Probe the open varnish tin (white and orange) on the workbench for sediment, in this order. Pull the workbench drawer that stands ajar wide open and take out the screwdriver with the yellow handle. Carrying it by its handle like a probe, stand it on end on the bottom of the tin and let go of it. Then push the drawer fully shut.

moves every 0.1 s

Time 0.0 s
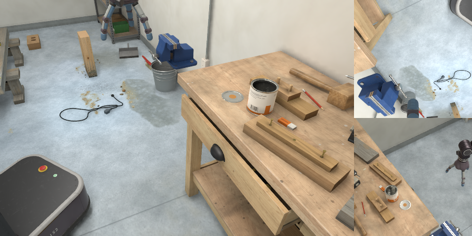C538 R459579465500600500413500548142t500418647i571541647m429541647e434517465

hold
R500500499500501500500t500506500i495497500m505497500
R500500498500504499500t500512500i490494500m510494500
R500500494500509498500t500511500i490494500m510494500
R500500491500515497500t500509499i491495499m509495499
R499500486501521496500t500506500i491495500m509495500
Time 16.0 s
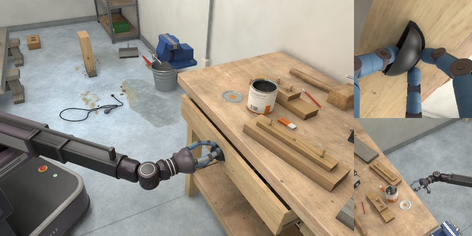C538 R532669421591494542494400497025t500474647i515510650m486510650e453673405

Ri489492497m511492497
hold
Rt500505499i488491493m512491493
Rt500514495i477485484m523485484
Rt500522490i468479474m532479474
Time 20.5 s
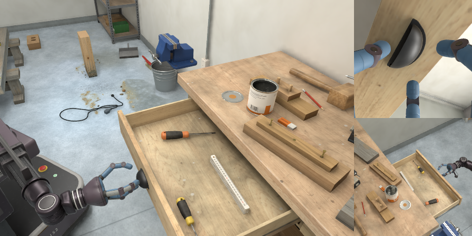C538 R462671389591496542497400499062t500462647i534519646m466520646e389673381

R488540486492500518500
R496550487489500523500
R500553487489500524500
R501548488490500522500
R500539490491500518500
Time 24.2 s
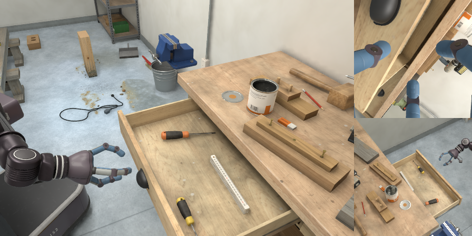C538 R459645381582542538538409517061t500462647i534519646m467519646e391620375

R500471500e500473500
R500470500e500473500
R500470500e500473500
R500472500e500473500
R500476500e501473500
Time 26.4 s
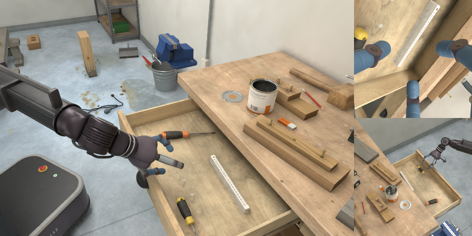C538 R497646385561573532566431529061t500462647i533519646m467519646e438601378

R544541493485500532500
R530538486483500535500
R519531482481500536500
R509521479481500535500
R503511478482501532500
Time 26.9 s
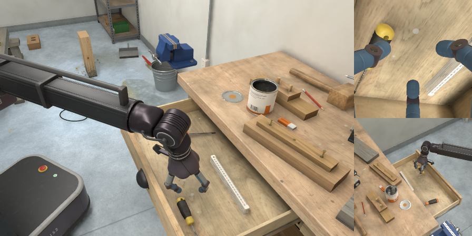C538 R509662378515598510589482541061t500462647i533519646m467519646e477601383

R498503480485501527500
R496498483488501522500
R495496488491501516500
R496496491494501510500
R497497495497500505500
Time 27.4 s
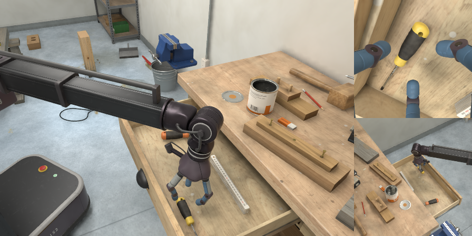C538 R507662371483598493590519539061t500462647i533519646m467519646e494601385

R499498498499500502500
R500499500500500501500
hold
hold
R501500500
R502500500500499500500
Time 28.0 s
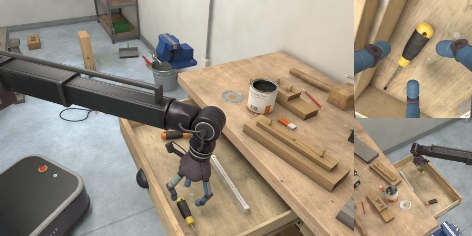C538 R506661370481598492590521539061t500462647i533519646m467519646e495601385

R504500501
R504500501
hold
hold
hold
R500501500
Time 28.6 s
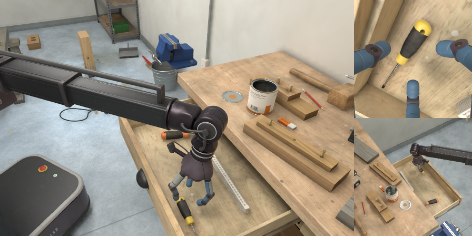C538 R508661370481598492589521540061t500462647i533519646m467519646e496601385

R500505500e500505500
R500513500e500513500
R500522500e499520500
R500530500e498526500
R500533500e498527499
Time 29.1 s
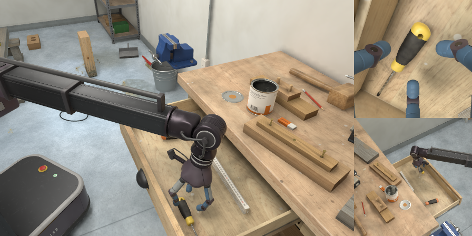C538 R508669370481598492589520540061t500462647i533519646m467519646e496608385

R500532500e499527500
R500527500e501527501
R500519500e502519501
hold
hold
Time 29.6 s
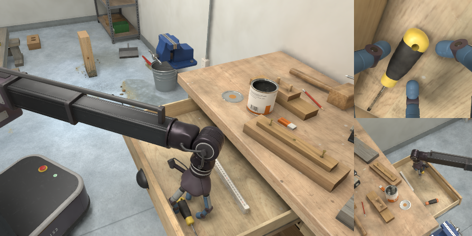C538 R508678370481598492589520540060t500462647i533518646m466519646e496618385

Rm501500501
Ri500501501
hold
Rt500501500m501501501
Rt500506500i496499501m504499501
hold
Rt500506500i496498501
Rt500506500i496498500m505499500
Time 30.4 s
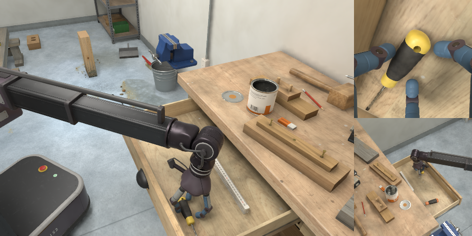C538 R508678370482598492589520540053t500469647i531517646m467517646e496618385

Rt500506500i495498500m505499500
Rt500506500
Rt500499499i496499500m504499500
Ri496499500m504498500
Rt500498500i496498501
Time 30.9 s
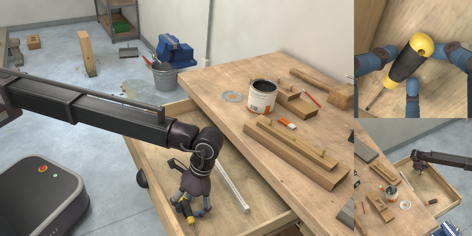C538 R508678370482598492589520540045t500471646i526515646m472516646e496618385

Ri496498500m504499500
Rt500499500i496498500m504499500
Ri496498500m503499501
Ri496498500m503498501
Ri496498500m503498500
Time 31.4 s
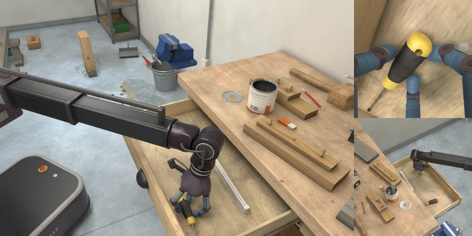C538 R508678370481598492589521540038t500470646i521512646m476514647e496618385

Ri496498500m504498500
Ri496498500m504498500
Ri496498500m504498500
Ri495498500m504498500
Ri495498500m504498500
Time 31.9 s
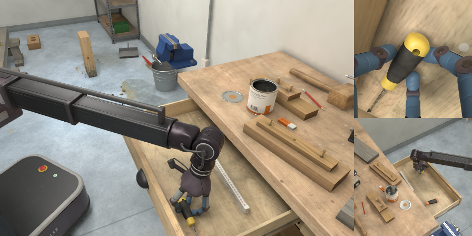C538 R508678370481598492589521540032t500470646i517510647m481511647e496618385

Ri500500499m505497500
Rm505497500
Rt500501500i496498499m502499499
Rt500511497i484491493m512493494
Rt500520492i475486485m522487485
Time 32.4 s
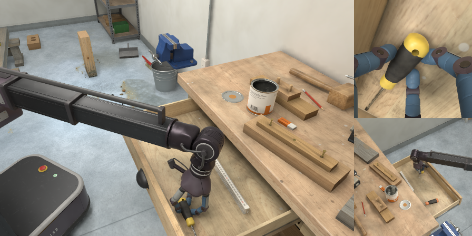C538 R508678370481598492589521540026t500471646i514509646m485509646e496618385

Rt500525489i472483480m527484480
Rt500518493i482487488m519490488
Rt500517493i484486489m517491490
Ri484485489
Rt500518493i484485488m518490489
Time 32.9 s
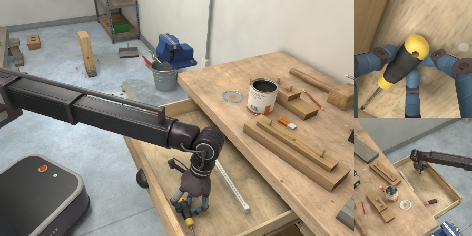C538 R508678370481598492589521540024t500471646i512509646m486508645e496618385

hold
Rt500519492i483484487m518489489
Ri483483487
R500498500
R500492500i483483487e500492500
R500484500e500484500
R500475500e501478501
R500468500i484482487e502474501
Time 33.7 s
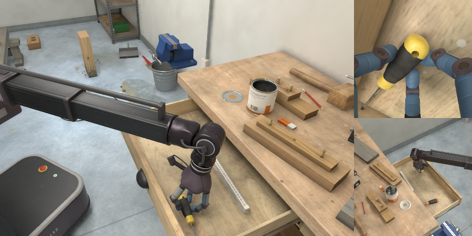C538 R508673370481598492589521540024t500471646i512509646m486507645e496613385

R500466500t500522491i481480485m520488487e503473502
R500466501t500524489i478479482m523486485e502473501
R500466501i478479481m523486484e501473501
R500467500m522486485e500473501
R500467500e500473500
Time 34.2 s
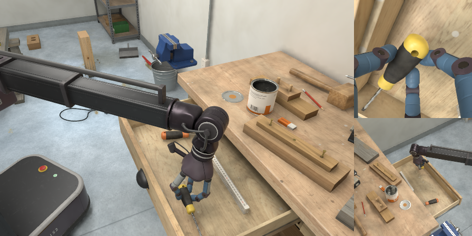C538 R508661370480598491589522540024t500471646i513508646m487507645e497600385

R500467500e500473500
R500469500e499473500
R500474500i479478481e498473499
R500482500e498482499
hold
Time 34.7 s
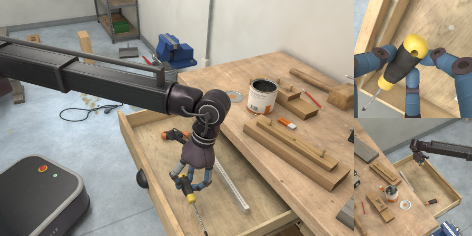C538 R508649370481598492589521540024t500470646i513507646m487507645e496589385

Rm520487486
hold
hold
hold
R501500502501500498500
R502501505503501496500
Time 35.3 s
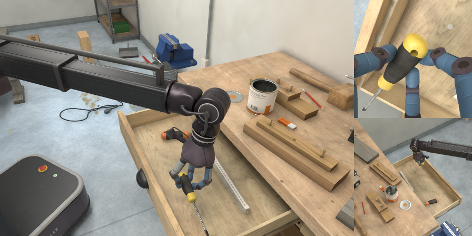C538 R508649371482598493590519540024t500470646i513507646m487507645e496588385

R504502509505502493500i479478482m519487487
R507503513508503489500
R510503519512505485500
R512500524516506481500
R514495529519508477500i480477482
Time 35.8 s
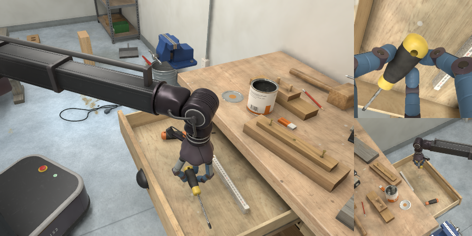C538 R513650379503599510593494535024t500470646i513507646m487507645e489588383

R516488532520509475500
R517480534521509474500
R518473533522509473500m518488488
R517467531522510473500
R517461530521511474500
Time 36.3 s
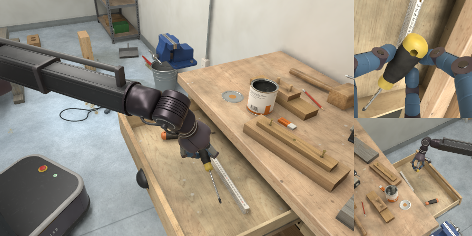C538 R522639394544582536585449512024t500470646i513507646m487506645e473588382

R516456530521510475500
R515452529521510475500
R514449528521510475500
R513447528521510476500t500525488i480477482m517488489
R513445528521509477500
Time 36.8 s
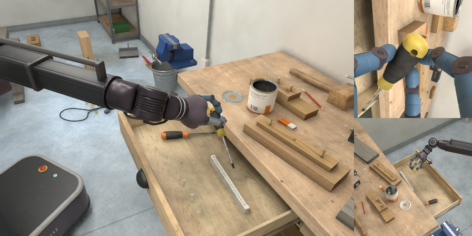C538 R529616407575546547560423480024t500470646i513506646m486506645e461588388

R512443528521509477500
R512442527522509478500
R512443527523509479500
R515445528525509482500
R518448529527509485500
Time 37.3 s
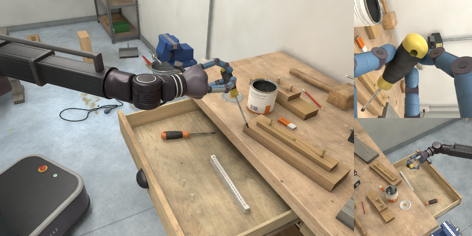C538 R536591419590503544530422445024t500470646i513506646m486506645e457589400

R522455531530509490500i481477482m516488490
R527463534532508495500
R531473537534506500500
R534481538534504503500
R534488536532503505500
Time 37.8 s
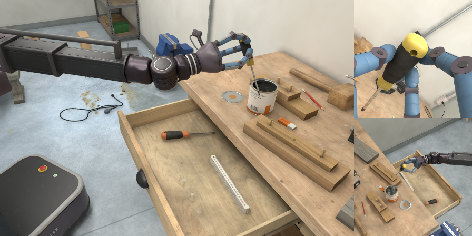C538 R549577434594481529519458411024t500470646i513506646m486506645e466589420

R532493533529502506500
R527496528524501506500
R521498523519500505500
R514499516514500503500
R509500510509500502500
